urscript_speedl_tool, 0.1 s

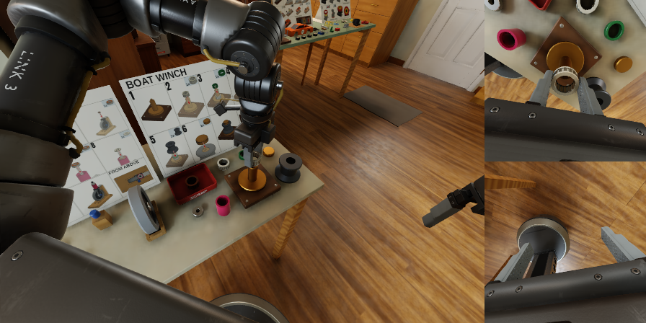R 414 349 146, 0 100 0, 95 0 -31, 110. L 30 381 359, 0 100 0, 53 0 85, 40. Base. Head 18 48. Camera 1288, 0 74 67, 100 0 0

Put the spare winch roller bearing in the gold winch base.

speedl(in_tool([0.000, 0.000, 0.000, 0.00, 0.00, 0.00]), a=5) # right
rq_move(0) # right
speedl(in_tool([0.001, 0.001, 0.034, 0.00, 0.00, 0.00]), a=5) # left
rq_move(186) # left
set_base([0.000, 0.000, 0.00])
set_head([0.00, 0.00])
